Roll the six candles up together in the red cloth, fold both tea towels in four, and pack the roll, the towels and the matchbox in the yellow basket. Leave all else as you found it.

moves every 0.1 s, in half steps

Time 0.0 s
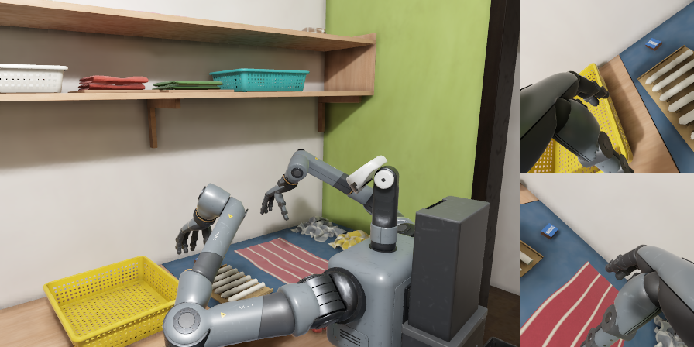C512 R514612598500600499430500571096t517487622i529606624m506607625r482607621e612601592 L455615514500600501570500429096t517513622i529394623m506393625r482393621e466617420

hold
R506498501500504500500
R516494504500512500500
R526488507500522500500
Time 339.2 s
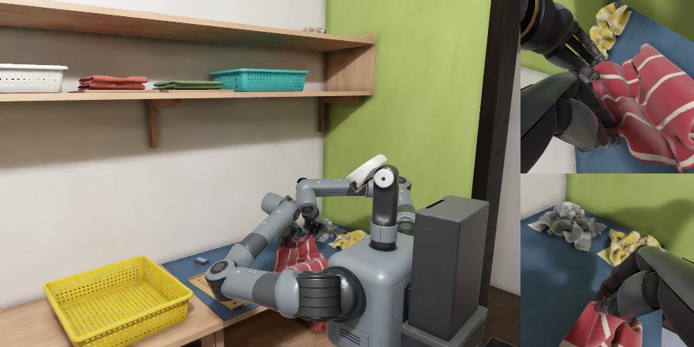C512 R548638608478594525576500565000t516539625i524553625m506552627r487548621e627587588 L523638590477593529425501434000t515468625i523454623m506452625r487452621e478624487

R514504483506500506500 L514504483506500506500
R517504477508500507500 L517504477508500507500
R518506476508500507500 L521506475508502507500
R518508476506502506500 L519508474506500506500
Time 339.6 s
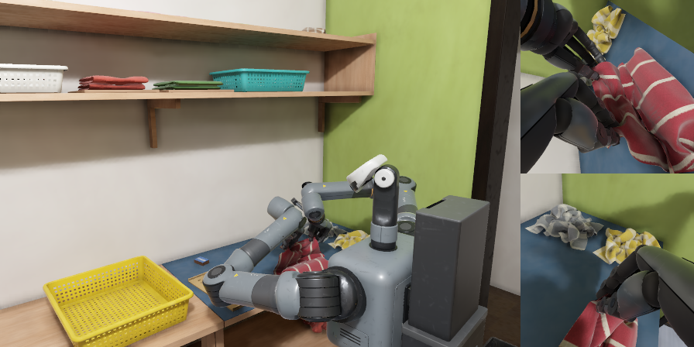C512 R552640603473591531576500565000t516539625i524553625m506552627r487548621e631587587 L527639585472590534424501435000t515468625i523454623m506452625r487452621e476626484

R517508477506502506500 L518510476506500506500
R517510477508500507500 L517512477506500506500
R517514477506500506500 L517514477506500506500
R517516477507500504500 L516514479506500506500
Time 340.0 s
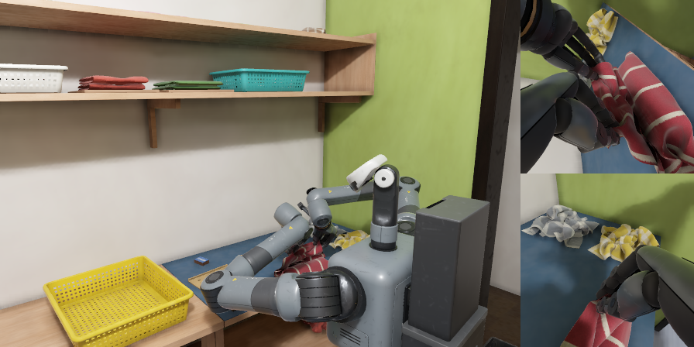C512 R556642598469588536576500565000t516539625i524553625m506552627r487548621e634588586 L530641581468587539424501435000t515468625i523454623m506452625r487452621e475629481

R516516479507500504500 L516516479506500506500
R515516481506500506500 L515518481506500506500
R510514485504500505500 L512514486505500503500
R508510489 L508510489504502502500
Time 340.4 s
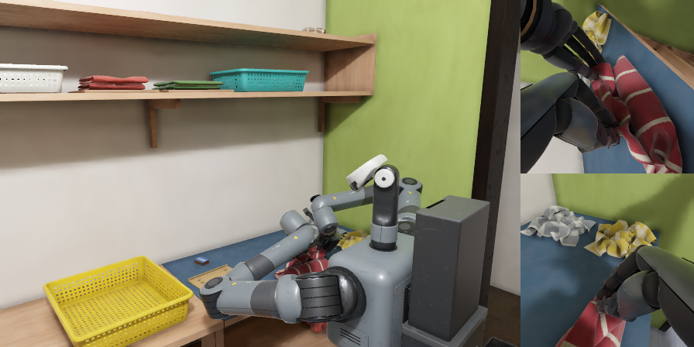C512 R559645595466586539576500565000t516539625i524553625m506552627r487548621e636588586 L533645577465584542424501435000t515468625i523454624m506452625r487452621e475632479

R505506496502500501500 L504504493
R501502498 L501502498
hold
hold
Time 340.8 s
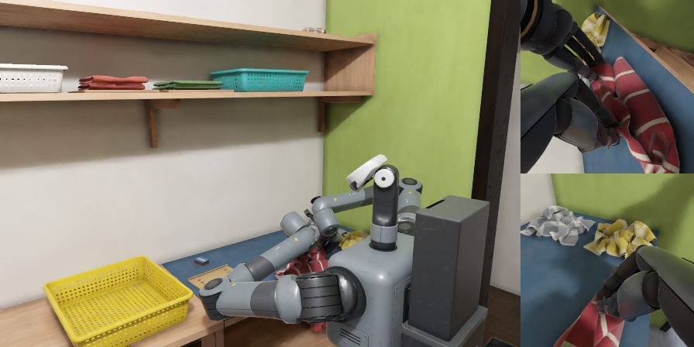C512 R559646594466585540576500565000t516539625i524553625m506552627r487548621e636589586 L533645577465583543424501435000t515468625i523454624m506452625r487452621e474633478

hold
hold
hold
hold
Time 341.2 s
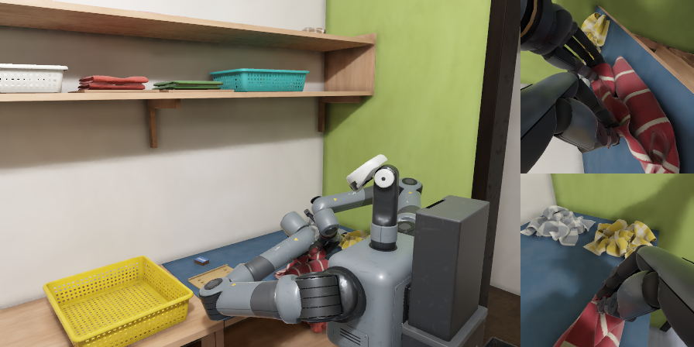C512 R559646594466585540576500565000t516539625i524553625m506552627r487548621e636589586 L533645577465584543424501435000t515468625i523454624m506452625r487452621e474633478

hold
hold
hold
hold
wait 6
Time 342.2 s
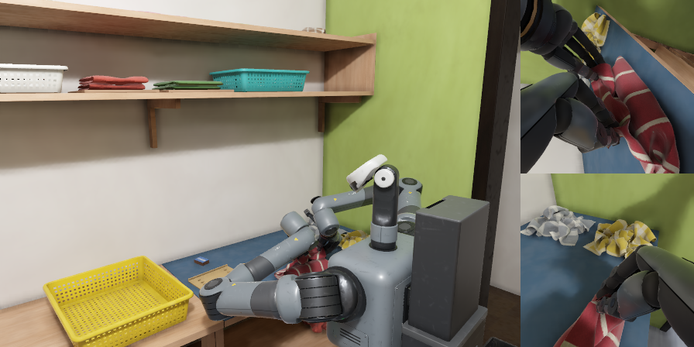C512 R559646594466585540576500565000t516539625i524553625m506552627r487548621e636589586 L533645577465584543424501435000t515468625i523454624m506452625r487452621e474633479

hold
hold
hold
hold
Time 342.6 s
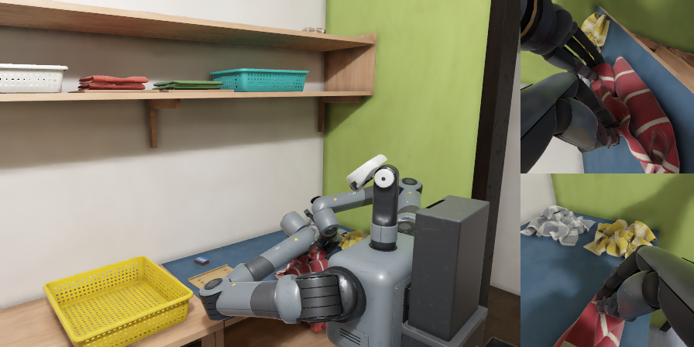C512 R559646594466585540576500565000t516539625i524553625m506552627r487548621e636589586 L533645577465584543424501435000t515468625i523454624m506452625r487452621e474633479

hold
hold
hold
R501500498502500501500 L501500498503498504500
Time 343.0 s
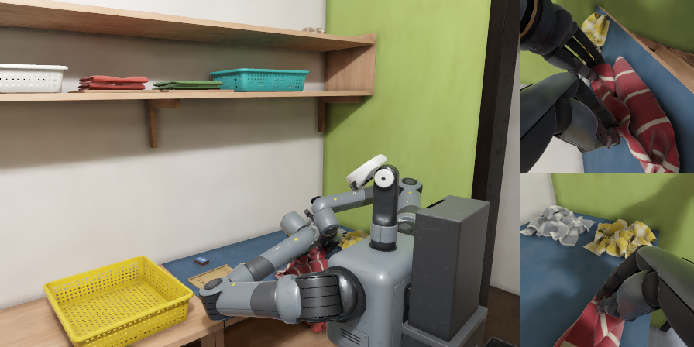C512 R559646594466585540576500565000t516539625i524553625m506552627r487548621e636589586 L533645577465584543424501435000t515468625i523454624m506452625r487452621e474633478

R502502496504500505500 L502502496506498506500
R504504497508500507500 L505504496510500508500
R505504496511500508500 L505504496511500508500
R503502495510500510500 L503504495510500510500
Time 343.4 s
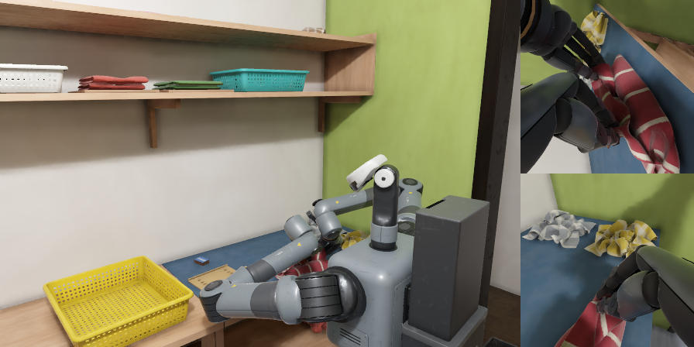C512 R559646594462581544576500565000t516539625i524553625m506552627r487548621e637589586 L534646576460579548424501435000t515468625i523454624m506452625r487452621e474634478

R503502495510500510500 L503506495510500510500
R503504495511500508500 L505506496512500511500
R505506496511500508500 L505506496512500511500
R504506497510500510500 L503504495511500508500
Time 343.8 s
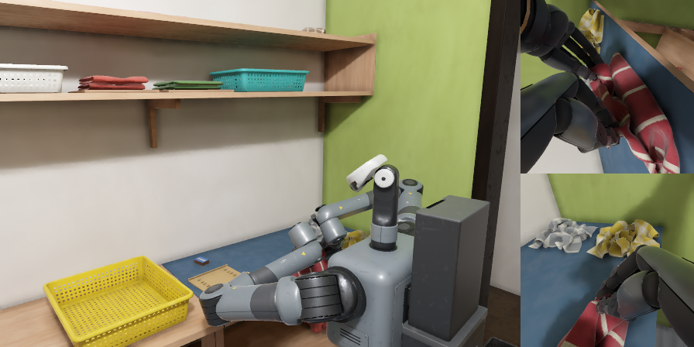C512 R560647593457574551576500565000t516539625i524553625m506552627r487548621e637590586 L534647576454571554424501435000t515467625i523454624m506452625r487452621e475636476

R500506496510500510500e493492501 L503504495511500508500
R492506489509498509500e473464499 L503504495510500508500
R492506489508498507500e464434491 L502504496510500508500
R504502497509500505500t502518493e461414476 L502504496508500507500
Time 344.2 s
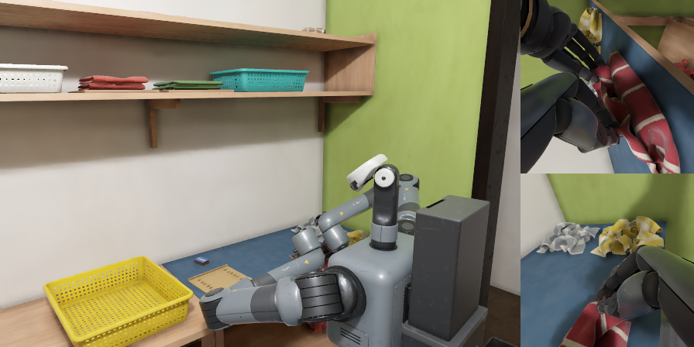C512 R559648592451567555575501566000t516539625i524553625m506552627r487548621e632583585 L534647575450563559424501435000t515467625i523454624m506452625r487452621e475638475

R506502497508500507500e450404466 L505506496509500509500
R508502498510502508500e436402458 L505504496510500510500
R508500502510504508500e442424461 L503504495510502508500
R505500503507502504500e460454473 L502502496507502504500
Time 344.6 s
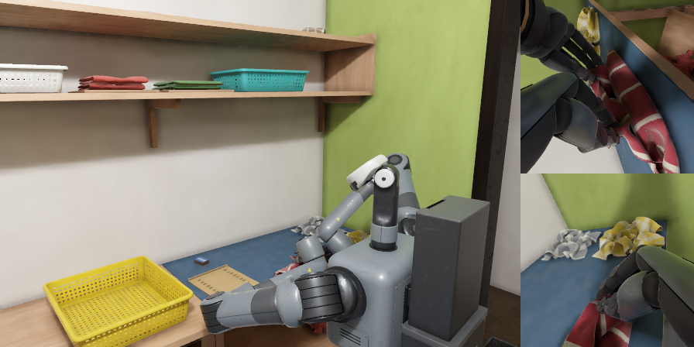C512 R560648592448561560576500566000t516539624i524553625m506551627r487548621e621564577 L535648574446557563424501435000t515467625i523454624m506452625r487452621e475640474

R504500500e478478486 L503502499504500502500
R504500500500502500500
hold
hold
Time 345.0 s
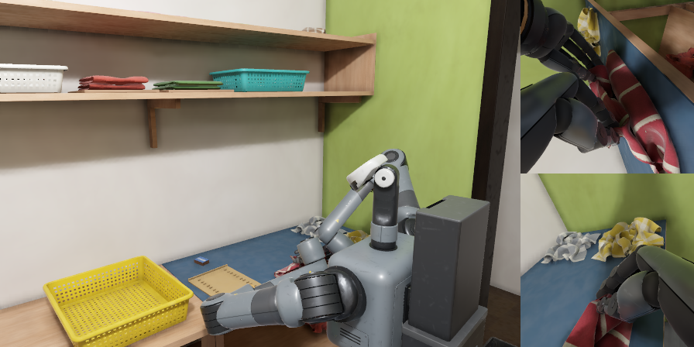C512 R561648592448559562576500565000t516539624i524553625m506551627r487548621e618561575 L535649574446554564424501435000t515467625i523453624m506452625r487452621e475641474

R498500499
Rt502518494i499493497m500492496 Lt503478493i499507497
Rt502510496i500499498m500498497r499506501 Lt503486495i500499500m500498499r499494501
Rt501496499i501508500m500511500r499510500 Lt502499498i501487502m500488501r499486501
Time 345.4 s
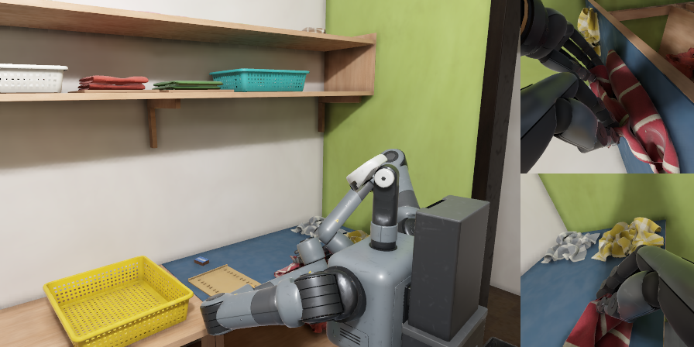C512 R561648592448559562576500565000t516539624i524553625m506552627r487548621e618561575 L535649574446554564424501435000t515467625i523453624m506452625r487452621e475641474

Rt501487499i501514500m500515498r498522502 Lt502507498i502481502m500484500r498483501
Rt500484500i501513500m500516499r499516500 Lt501511500i502481500r499489499
Ri501508500m500508499r499508499 Lt500509500m500490499r499492499
Rt500495500r500502499 Lt500503500i500495499
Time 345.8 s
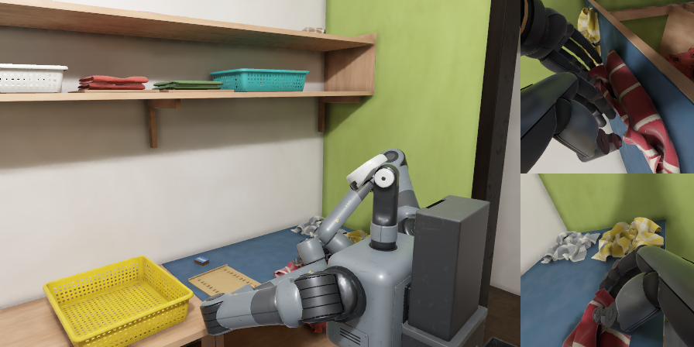C512 R561648592448559562576500565025t517526623i525568624m506569625r486568621e618561575 L535648574446554564424501435023t517474624i525433625m506435624r486435621e475641474

Rt500499500 Lm500497500
hold
hold
hold
